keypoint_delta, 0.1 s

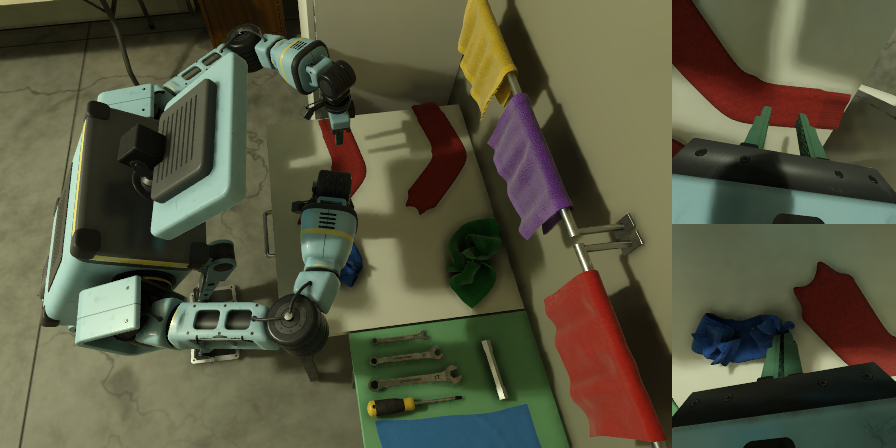R -14 1040 508, -1 100 3, -35 -3 94, 3. L -6 1016 784, 0 100 1, -19 -1 98, 36. Base. Camera 1212, -1 90 45, 100 1 0

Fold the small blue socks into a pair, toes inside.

R507487484494501515498499507 L500500500
